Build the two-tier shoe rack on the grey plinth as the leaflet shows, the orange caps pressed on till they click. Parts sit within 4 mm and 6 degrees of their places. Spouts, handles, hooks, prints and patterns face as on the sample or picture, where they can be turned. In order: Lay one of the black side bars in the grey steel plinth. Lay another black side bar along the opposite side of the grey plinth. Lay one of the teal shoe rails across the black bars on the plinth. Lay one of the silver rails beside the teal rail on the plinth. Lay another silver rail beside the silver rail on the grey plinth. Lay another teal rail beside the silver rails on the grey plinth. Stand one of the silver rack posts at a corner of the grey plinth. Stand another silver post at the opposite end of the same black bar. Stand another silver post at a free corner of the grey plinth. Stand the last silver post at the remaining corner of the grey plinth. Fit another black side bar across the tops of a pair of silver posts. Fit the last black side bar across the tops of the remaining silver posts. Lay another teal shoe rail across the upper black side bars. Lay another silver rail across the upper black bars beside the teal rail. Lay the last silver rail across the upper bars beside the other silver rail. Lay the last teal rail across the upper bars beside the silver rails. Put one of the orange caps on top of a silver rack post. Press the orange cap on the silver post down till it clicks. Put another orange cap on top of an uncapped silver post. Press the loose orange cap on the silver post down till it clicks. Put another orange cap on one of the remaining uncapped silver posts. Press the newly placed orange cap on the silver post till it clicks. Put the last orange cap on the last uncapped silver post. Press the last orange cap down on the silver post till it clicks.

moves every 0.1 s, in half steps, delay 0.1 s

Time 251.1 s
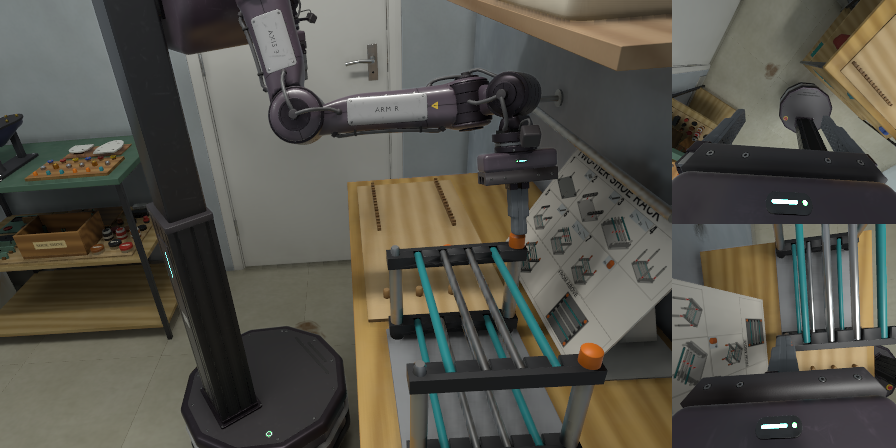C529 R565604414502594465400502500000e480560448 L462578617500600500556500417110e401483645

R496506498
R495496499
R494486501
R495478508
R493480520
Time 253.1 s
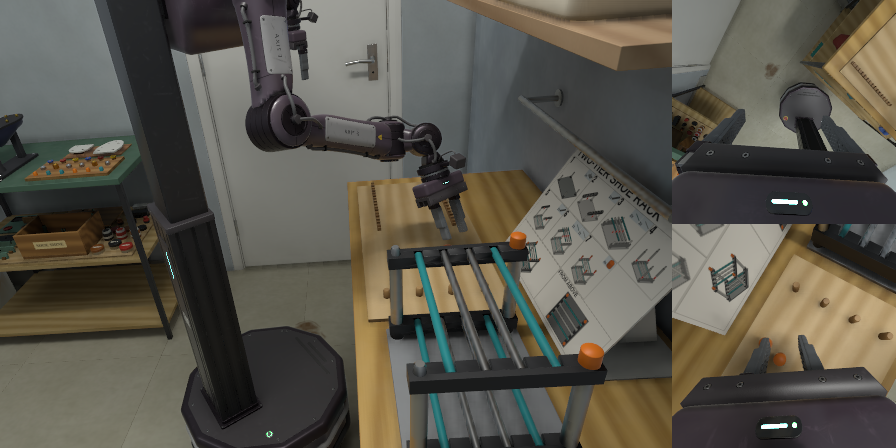C529 R553641475528588461419500442040e470562452 L462578617500600500556500417110e400483645

R491524531
R495512515
hold
hold
hold
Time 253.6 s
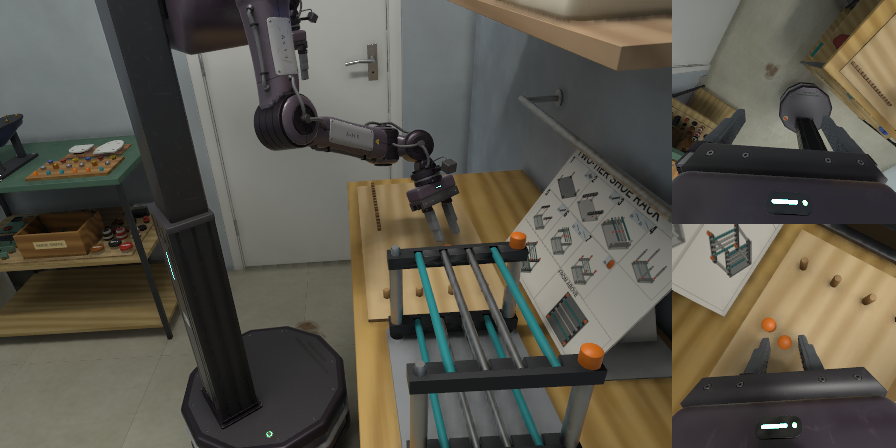C529 R552644480528588461419500442040e471563455 L462578617500600500556500417110e400483645

hold
R499500498
R498500497
hold
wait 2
R499508498500498500500
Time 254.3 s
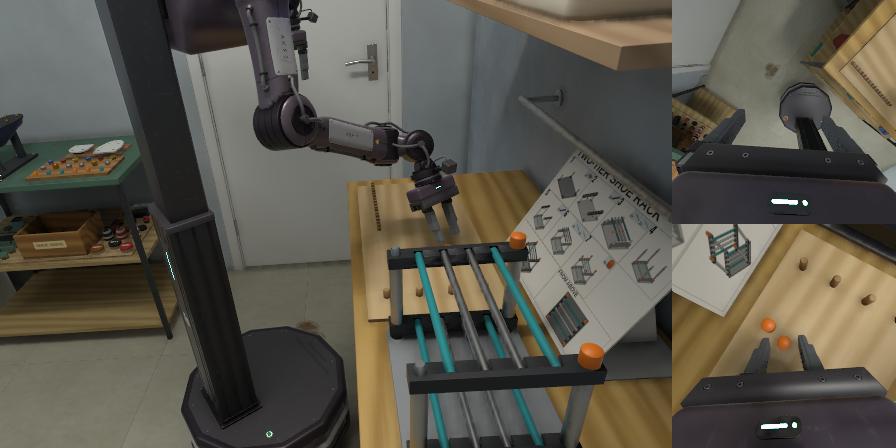C529 R552645479528588461419500442040e471563455 L462578617500600500556500417110e400483645

R500520500
R500528500
R499532498
R499530498
R499522498
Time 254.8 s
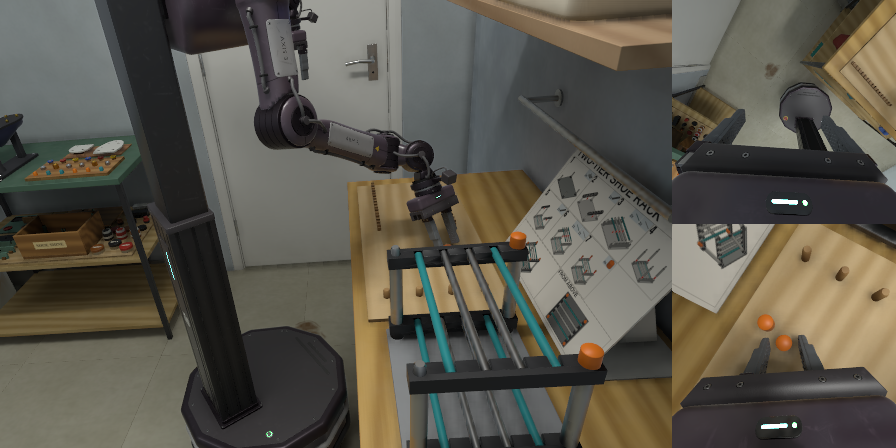C529 R552651479528588461419500441040e471564458 L462578617500600500556500417110e400483645

R499510498
hold
hold
R497498499500500500476
hold
R499500498
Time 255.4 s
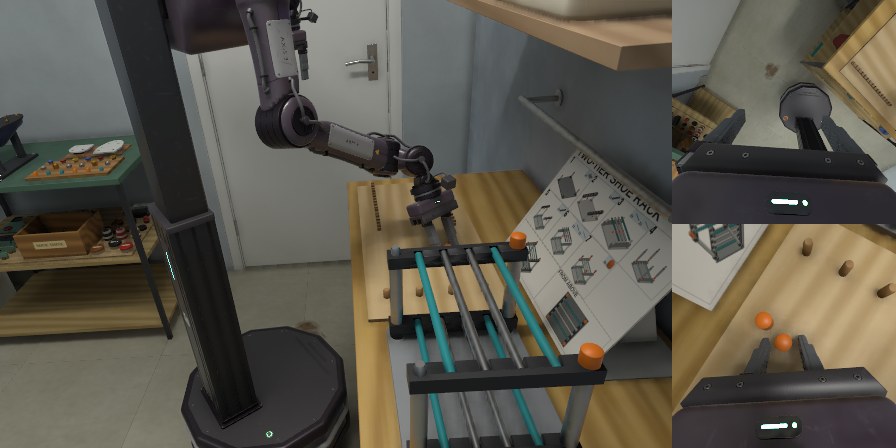C529 R552654479528588461419500441040e471564460 L462578617500600500556500417110e400483645

hold
hold
hold
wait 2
R499482498500500500504
R499464494
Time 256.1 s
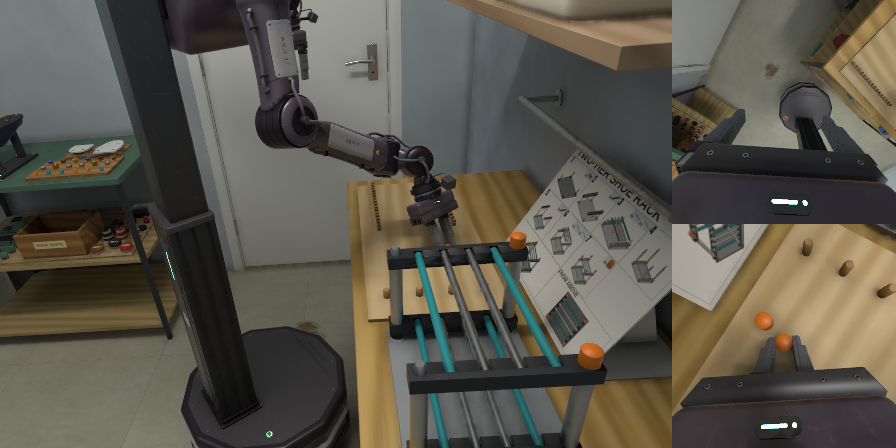C529 R552653479528588461419500441023e471564459 L462578617500600500556500417110e400483645

R493448476
R486438457
R481434437500504500500
R477436423500508500500
R479438417500508500500
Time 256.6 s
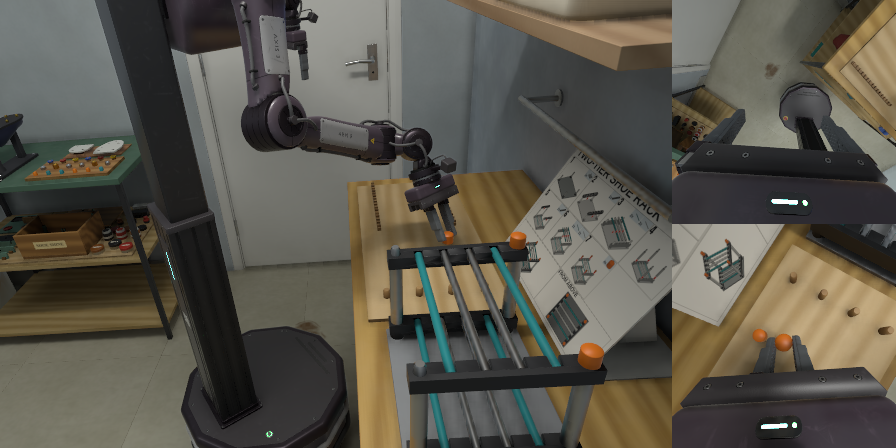C529 R549637469528588461418500443023e463559445 L462578617500600500556500417110e400483645

R477440418498510501500
R475440419498514501500
R478440420499514498500
R477438418499514498500
R476438417500516500500
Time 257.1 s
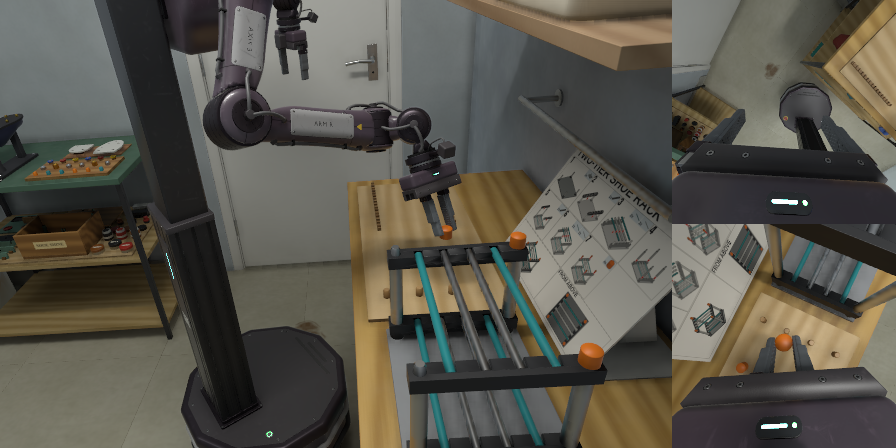C529 R543620446523588458412500452023e449554439 L462578617500600500556500417110e400483645

R476440417500518500500
R474444418498518501500
R474452413498520501500
R473462407500522500500
R472474402500522500500
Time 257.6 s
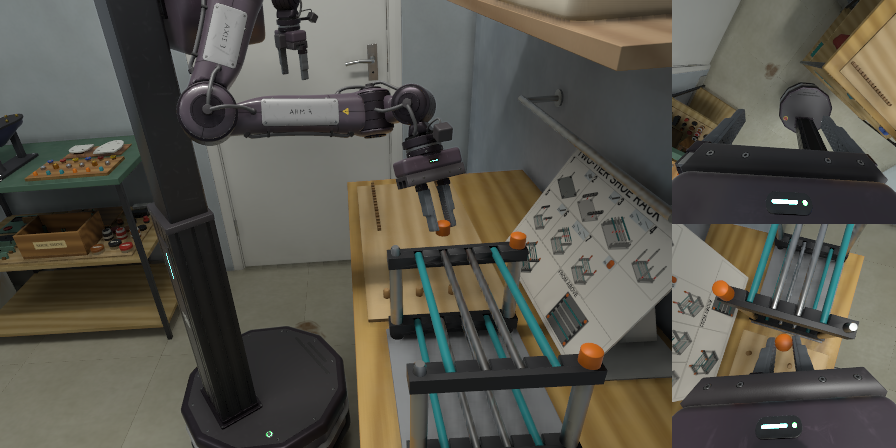C529 R536605423515588455405500468023e440554445 L462578617500600500556500417110e400483645

R470482399497522499500
R470490399497522499500
R470494399500522500500
R469494400500522500500
R470494402497520499500
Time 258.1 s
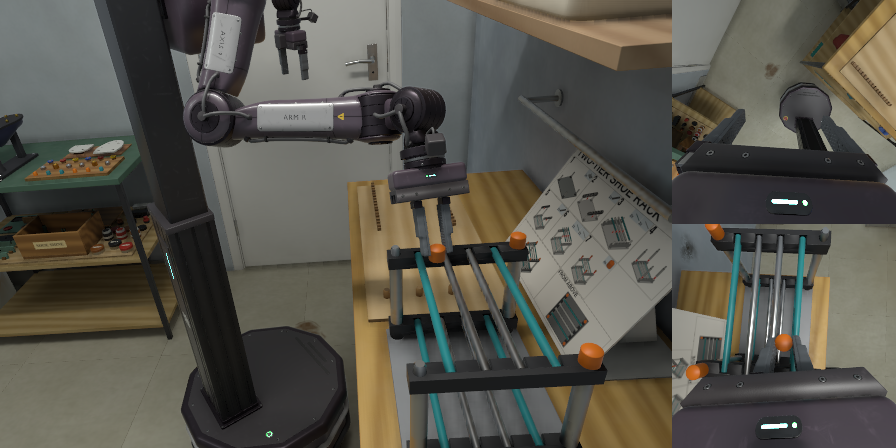C529 R528602395505588453401500489023e444560454 L462578617500600500556500417110e400483645

R470494399497518499500
R470492399500516500500
R471492401500514500500
R472494402498510501500
R473496404498506501500
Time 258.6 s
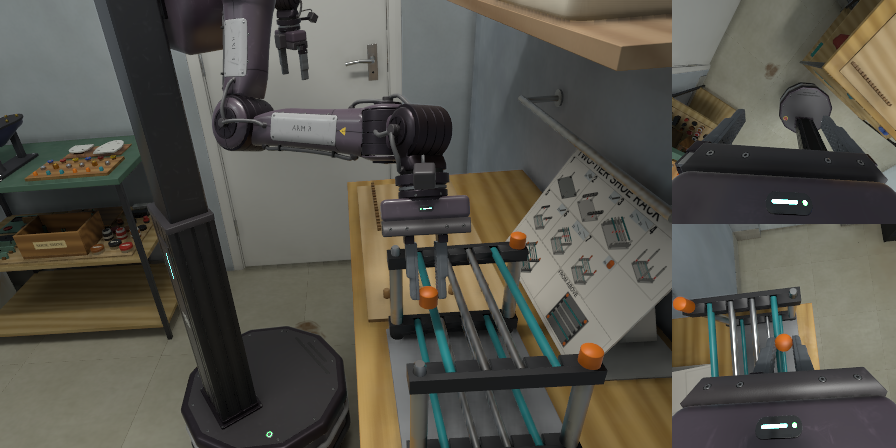C529 R520600367497588452400500505023e457562452 L462578617500600500556500417110e400483645

R477500414
R483508440
R489514469499500498500
R496508489
hold
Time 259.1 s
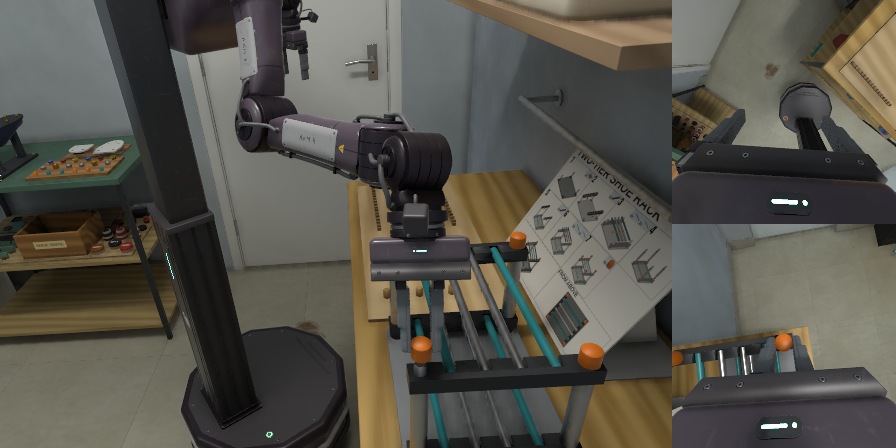C529 R515603351497588453400500507023e464561449 L462578616500600500556500417110e400483645

hold
hold
hold
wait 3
R497498502
hold
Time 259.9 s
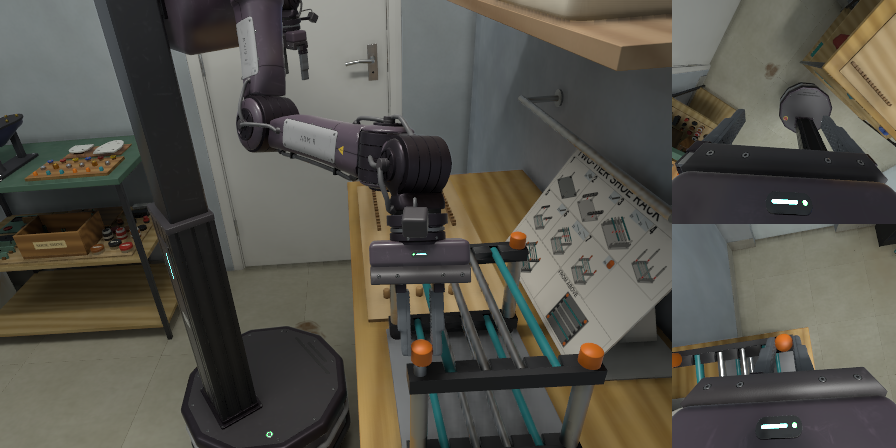C529 R516602351497588452400500507023e464561449 L462578616500600500556500417110e400483645

hold
hold
R497506499
R496512500
R496514500
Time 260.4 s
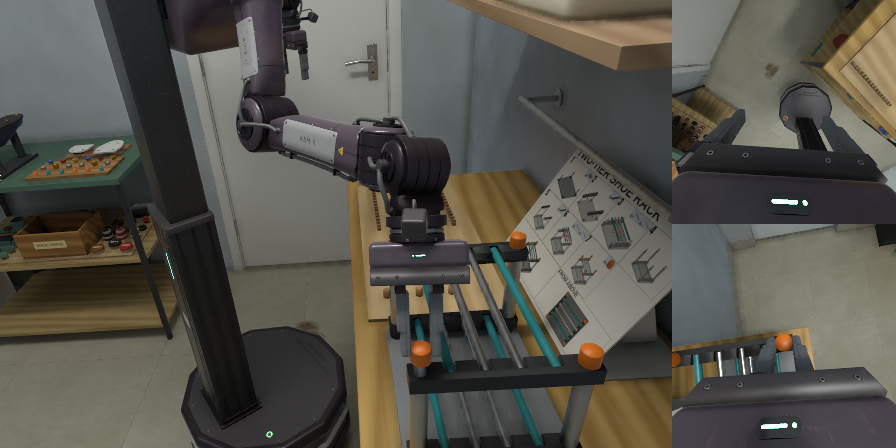C529 R515604351497588452400500507023e464561449 L462578616500600500556500417110e400483645

R497516499
R498516501e495500499
R498516501e495500499
R497510499
R497504499500500500500
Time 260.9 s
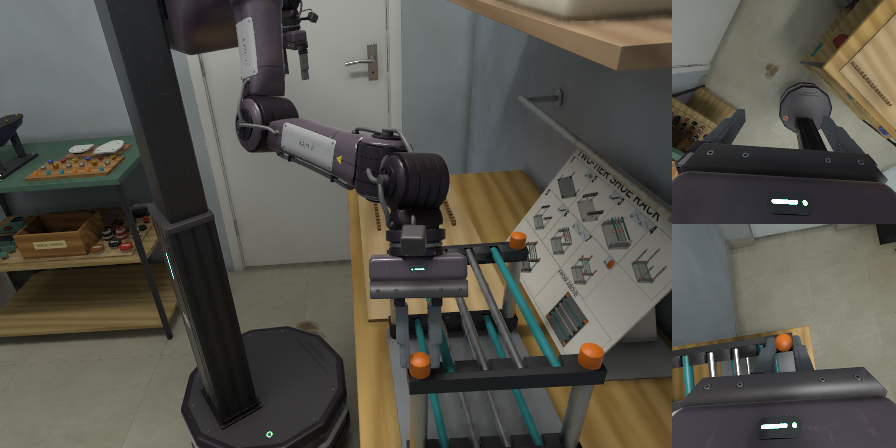C529 R515608351497588452400500507023e464561449 L462578617500600500556500417110e400483645

hold
hold
R497502499500500500517
hold
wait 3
R498500501
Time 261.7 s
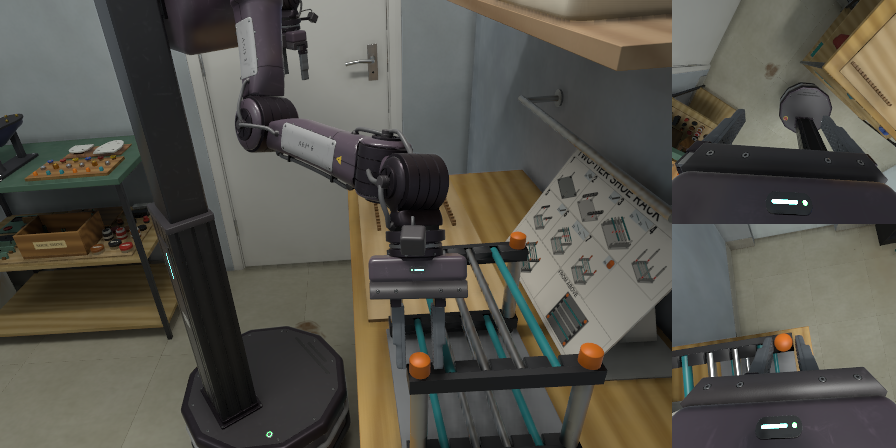C529 R515608351496588452400500507040e464561450 L462578617500600500556500417110e400483645

R498496501
R498480501
R496464498
R496466493
R498476489
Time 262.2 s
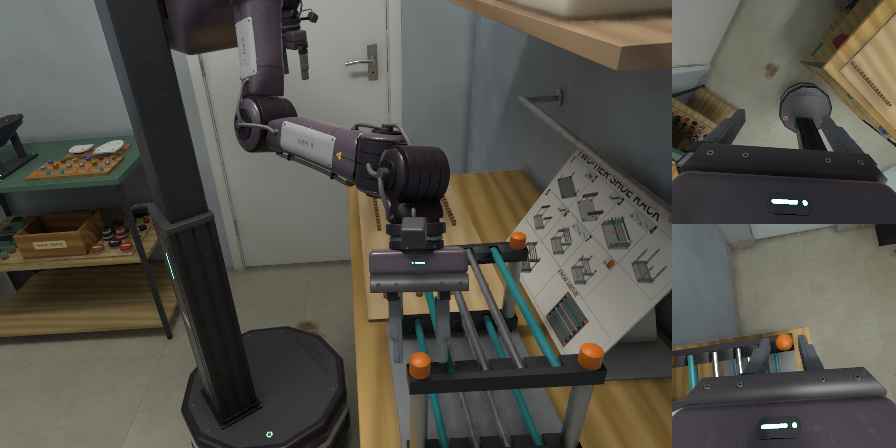C529 R515604351496587452400500507040e463561449 L462578617500600500556500417110e400483645

R498488492
hold
hold
R498500501500500500460
hold
R497498499
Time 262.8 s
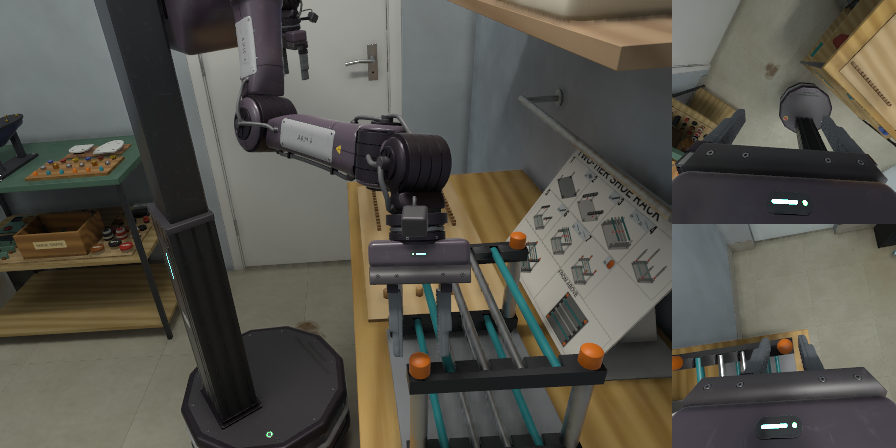C529 R515602350496588452400500507040e464561448 L462578617500600500556500417110e400483645

hold
hold
hold
hold
hold
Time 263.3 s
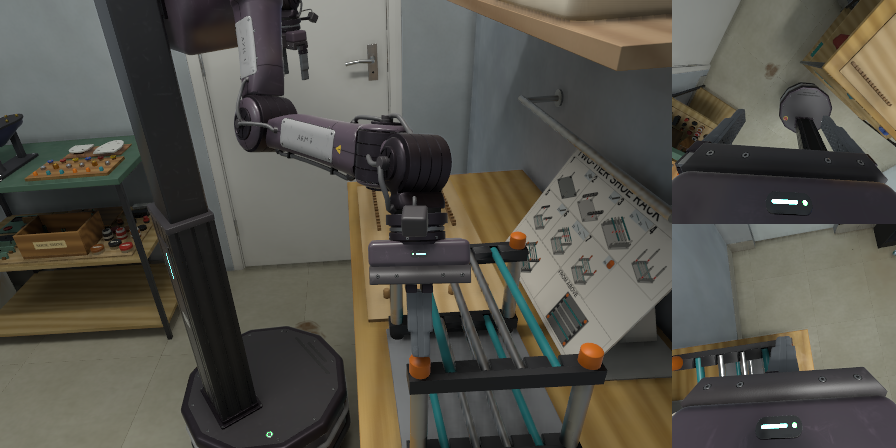C529 R515601349496588452400500507000e464560448 L462578616500600500556500417110e400483645

R498500501
R498508501
R496518500
R494526501
R491536505
R491548505
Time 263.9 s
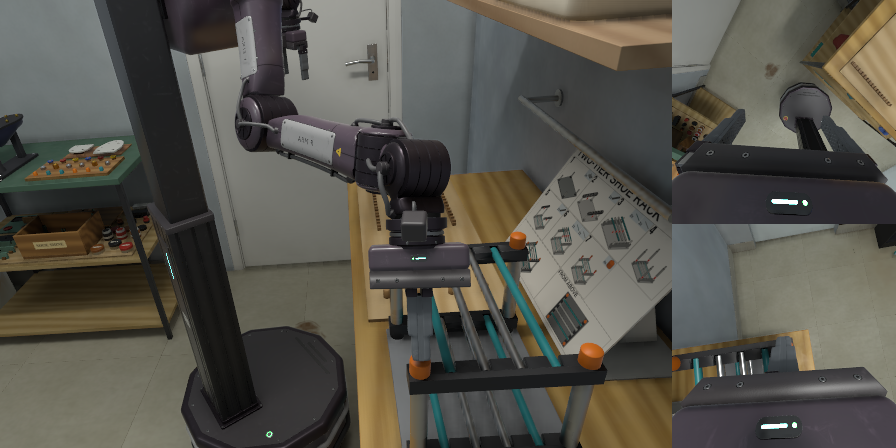C529 R515603350497587450400501507000e464561449 L462578617500600500556500417110e400483645

R489558502
R489560502
hold
hold
hold
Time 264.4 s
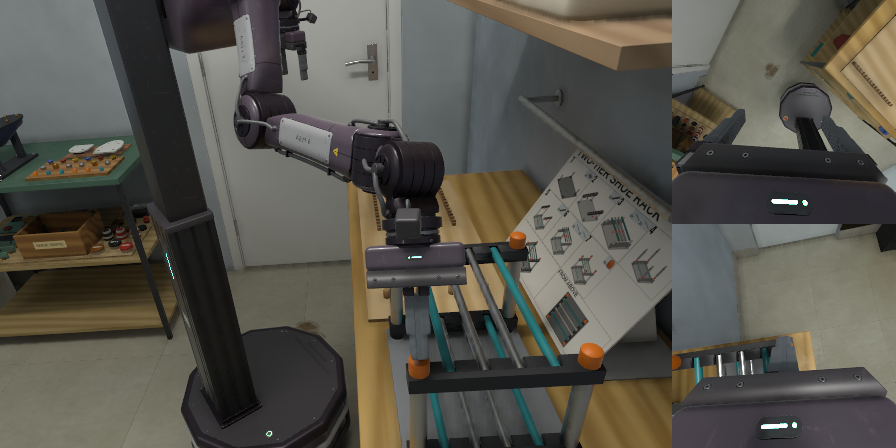C529 R515603350498585448400502507000e464561449 L462578618500600499556499417110e401483645

hold
R493540500
R495522499
R496514498
R496506498
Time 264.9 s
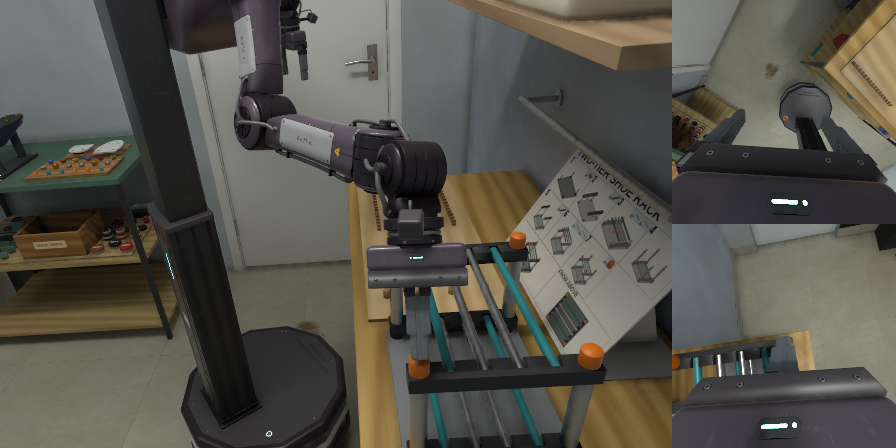C529 R515603350497586450400501507000e464561448 L462578617500600500556500417110e401483645

R496496500
R497486502
R501478509
R505478525
R517488553
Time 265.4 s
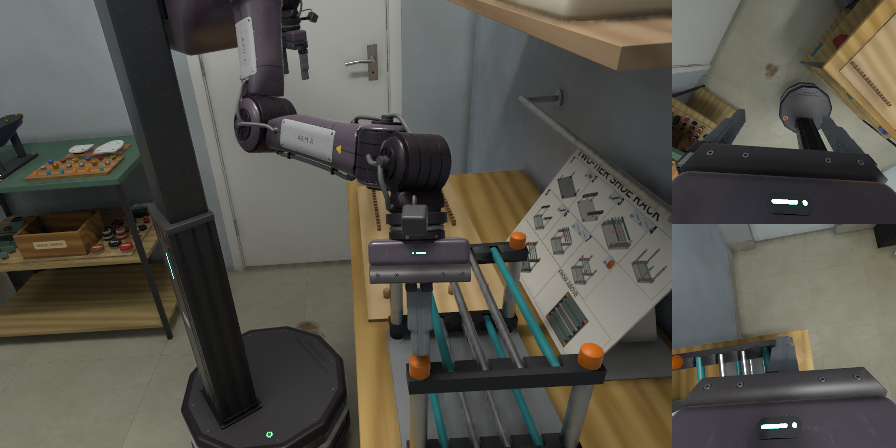C529 R515601350496588452400500507000e463561448 L462577616500600500556500417110e400483645

R528498579
R532504593
R532506597500498500540
R535508598
R535510598502498499500
